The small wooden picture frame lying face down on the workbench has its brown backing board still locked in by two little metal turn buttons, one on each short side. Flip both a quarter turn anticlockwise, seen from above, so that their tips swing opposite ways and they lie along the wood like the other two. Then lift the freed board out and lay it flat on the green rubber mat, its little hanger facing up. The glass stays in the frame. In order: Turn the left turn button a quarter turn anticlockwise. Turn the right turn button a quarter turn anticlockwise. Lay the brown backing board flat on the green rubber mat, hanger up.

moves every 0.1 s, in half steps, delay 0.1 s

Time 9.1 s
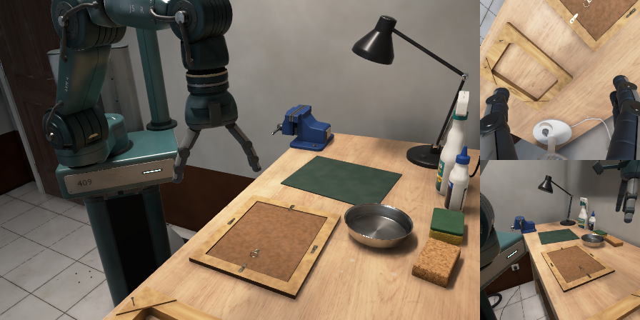C525 R484562381500600500597500525106t500437622i510562623m490562623e435505412

R496498503
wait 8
R498500502t500501500i500499500m500499500
R502506510500502500500t500509500i500491500m500491500
R507514519500506500500t500512500i500488500m500488500
R514528536500512500500t500511500i500489500m500489500
R523540553500516500500t500509499i500490499m500490499
R531550566500520498500t500507499i500490497m500490497
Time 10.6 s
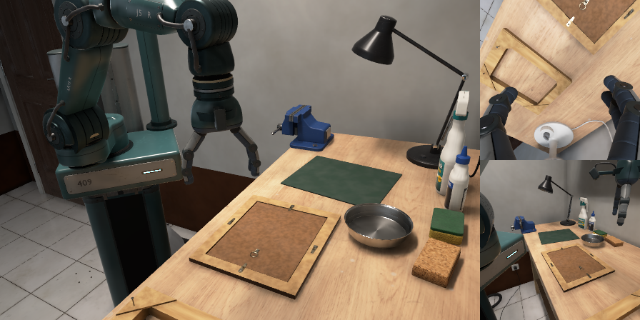C525 R486566385499600500598501520090t500447623i510551624m490551624e436505413

R536558573500522498500t500506499i500489494m500489494
R537562577500522500500t500506499i500487489m500487489
R535562577500524500500t500507496i500488488m500488488
R535562577500524500500t500507493i500489491m500489491
R535560577500524498500t500508490i500490495m500490495
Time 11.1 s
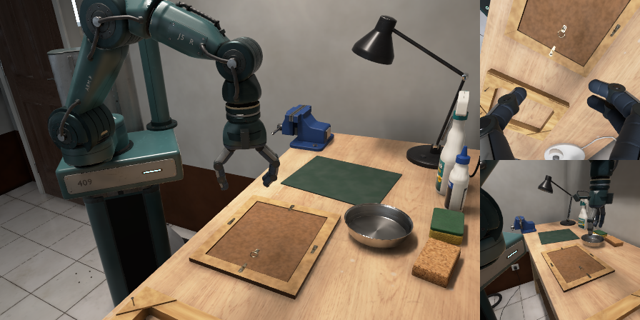C525 R497583404499600500600501500061t500457621i510533614m490533614e444506419

R537560577500524498500t500511489i500490498m500490498
R537562577502524498500t500509492i500495499m500495499
R537562577502524500500t500507496i500495500m500495500
R535560577500522500500t500505499i500495500m500495500
R537558577500522498500t500505500
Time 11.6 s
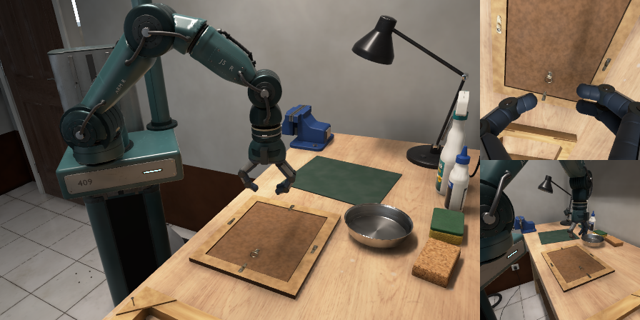C525 R507600426499600500597501477037t500471608i510522609m490522609e459513428

R537556579500522498500t500510500
R537556579500522500500t500508499i500498499m500498499
R537554579500520498500t500503500i500499500m500499500
R534548572500518498500
R528538560502516498500t500505497i500494498m500494498
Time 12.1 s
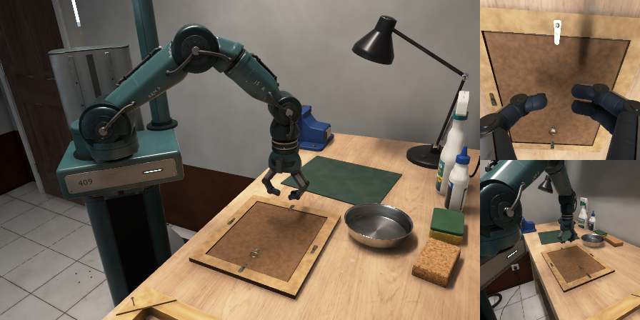C525 R519617447499600500590501457022t500481608i510517609m490517609e474524441

R519526544502510498500t500502500i500500501m500500501
R510514527500506500500t500504499i500497499m500497499
R502506512t500499502i500503501m500503501
Rt500499501
hold
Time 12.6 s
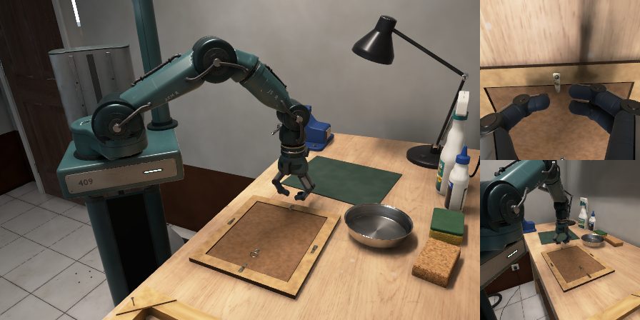C525 R524624458499600500586501449018t500483607i510515608m490515608e480530448

hold
R498498500
hold
hold
R496496501
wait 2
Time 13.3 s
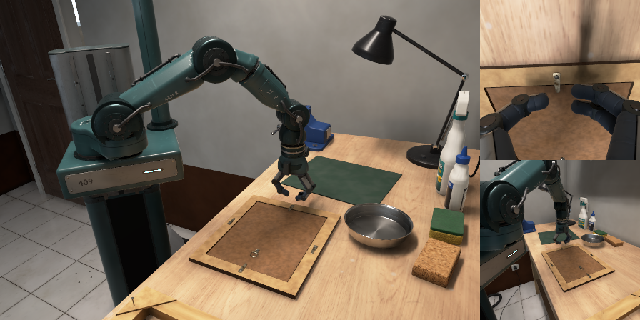C525 R524623458499600500586501449021t500482608i510517609m490517609e480530448

hold
R498506500t500502500i500499500m500499500
R496516503t500504498i500497499m500497499
R495524505t500502500i500499500m500499500
R495528505t500504499i500497499m500497499
R494524503t500499501i500500501m500500501
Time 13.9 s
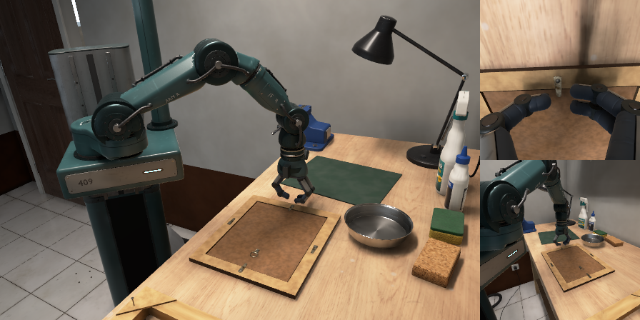C525 R524627458499600500586501449017t500484607i510516609m490516609e481532448

R496518501
R496514501
R498512500
hold
hold
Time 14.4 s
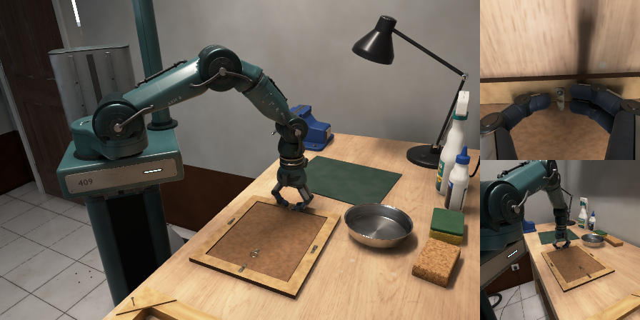C525 R523632458499600500586501449017t500484608i510515609m490515609e483535449

Rt500504500i500496500m500496500
Rt500505500i500495500m500495500
hold
Rt500503500i500495500m500495500
Rt500503500i500496500m500495500
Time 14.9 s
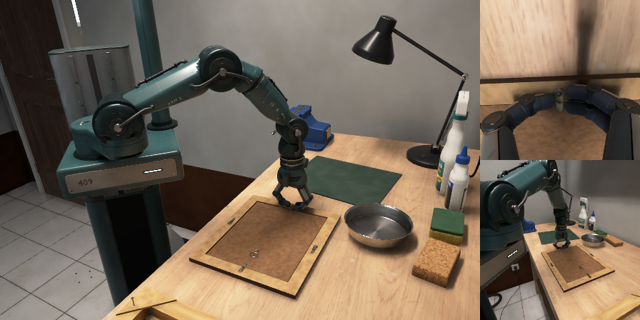C525 R524632458499600500586500449009t500488608i510511609m490511609e483535449

Ri500496500
R496500501t500503500i500496500m500495500
Rt500499500i500500501m500500501
Rt500501499i500499499m500499499
Rt500503497i500497498m500497498
Rt500504497
hold
R496500501500498500500t500505497i500496498m500496498
R496500501500486500500t500505498e498508498
